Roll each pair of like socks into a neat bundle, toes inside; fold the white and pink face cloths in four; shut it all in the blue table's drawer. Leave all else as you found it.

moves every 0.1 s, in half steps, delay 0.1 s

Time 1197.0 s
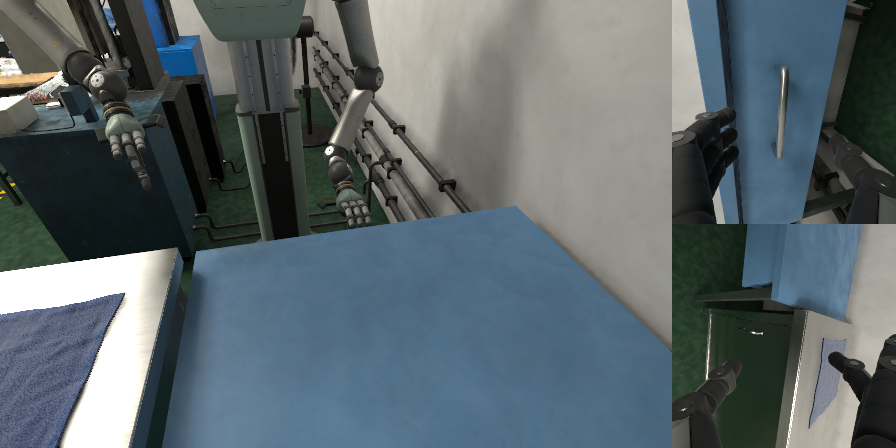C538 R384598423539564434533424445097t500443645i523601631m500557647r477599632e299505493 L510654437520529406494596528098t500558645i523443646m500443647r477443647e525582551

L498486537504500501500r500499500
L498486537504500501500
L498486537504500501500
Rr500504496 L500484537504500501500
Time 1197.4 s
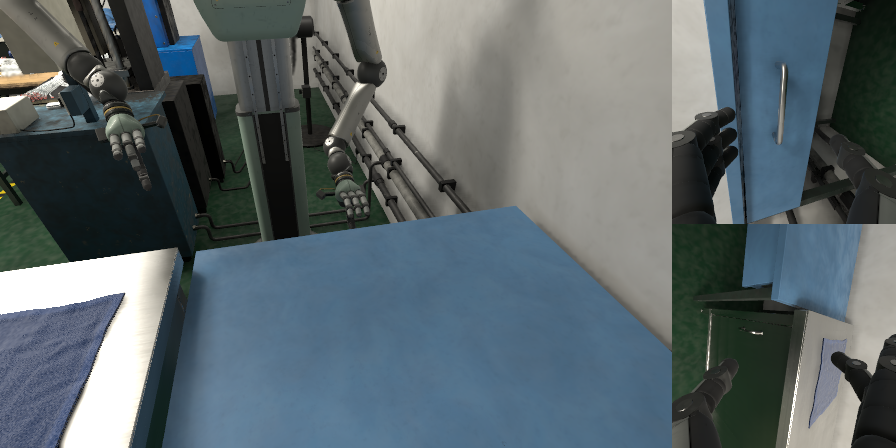C538 R384598423539564434533424444099t500441645i523601631m500558647r477598633e299505493 L510652444519532407494595531099t500559645i523442646m500442647r477442647e528579557

L498484537504500501500
L498486539504500501500
L498486537504500501500
Rr500504496 L500486537504500501500
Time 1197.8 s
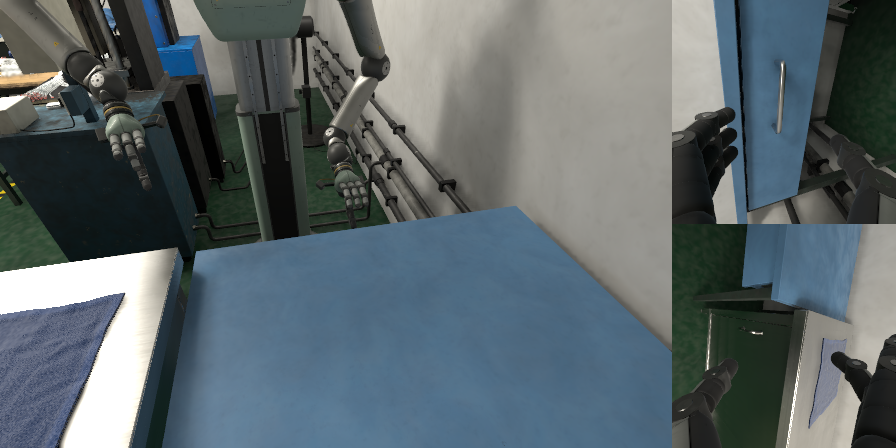C538 R384598423539564434533424445099t500441645i523601631m500558647r477598633e299505493 L509649452519536408493593535099t500559645i523442646m500442647r477442647e532576563

L498486537504500501500e518484519
L498484537504500501500
L498486539504500501500
Rr500504496 L498486537504500501500
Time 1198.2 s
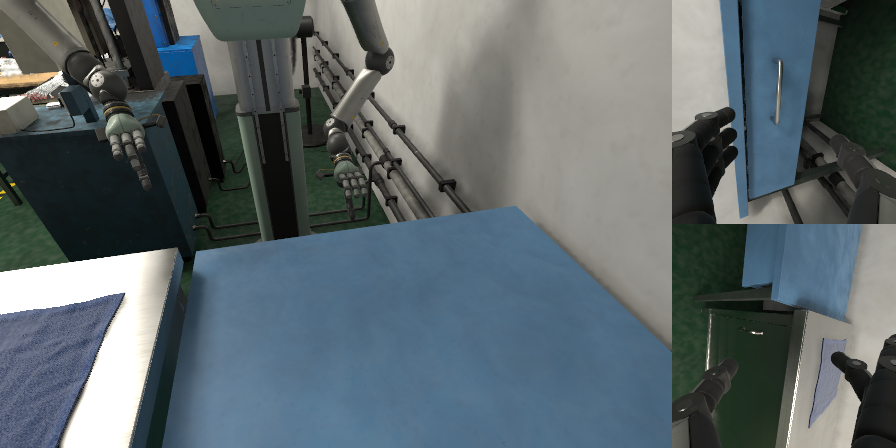C538 R384598423539564434533424445099t500441645i523601631m500558647r477598633e299505493 L509646460519539410492592538099t500559645i523442646m500442647r477442647e535572568

L498486537
L500488531502500501500
hold
Rr500504496
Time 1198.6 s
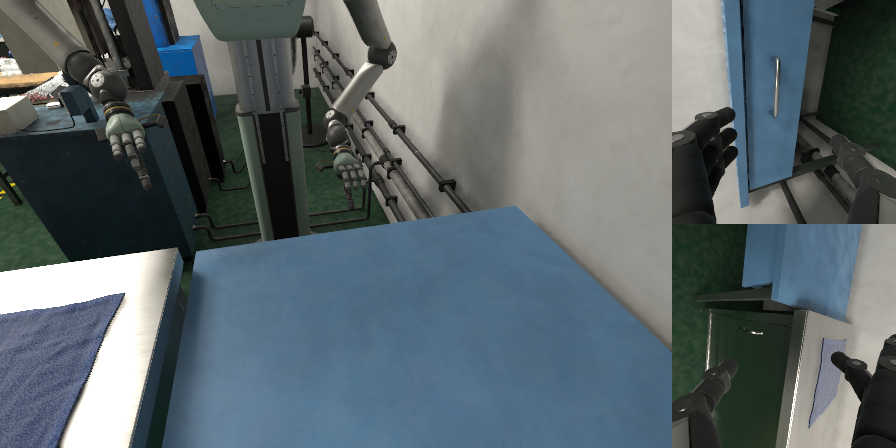C538 R384598423539564434533423445099t500441645i523601631m500558647r477598633e299505493 L508643466518541410492591540099t500559645i523442646m500442647r477442647e537569572

hold
hold
hold
Rr500504496
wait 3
Rr500504497
hold
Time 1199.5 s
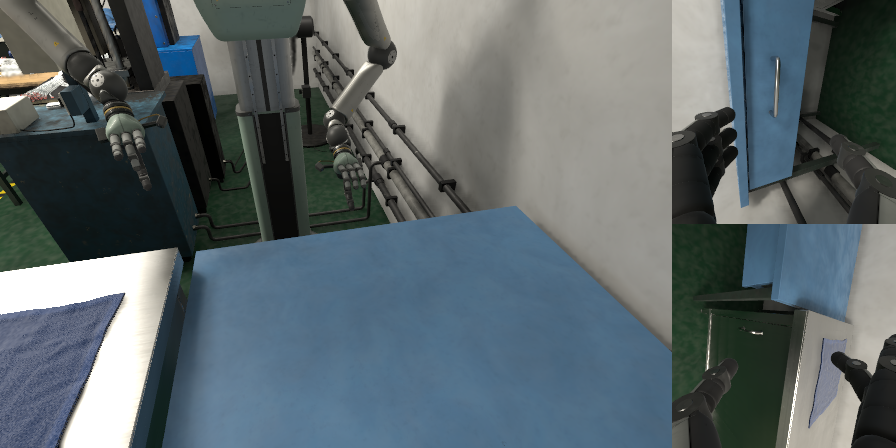C538 R384598423539564434533424445099t500441645i523601631m500558647r477597634e299505493 L508644466519540410492591540099t500559645i523442646m500442647r477442647e537569572

hold
Rr500504496
hold
Rr500504497
hold
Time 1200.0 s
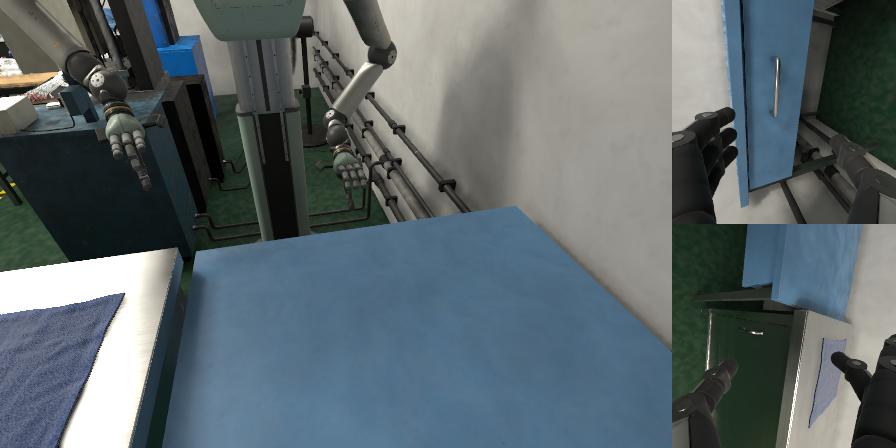C538 R384598423539564434533424445099t500441645i523601631m500558647r477599632e299505493 L508644466519540410492591540099t500559645i523442646m500442647r477442647e537569572

hold
Rr500501499
done
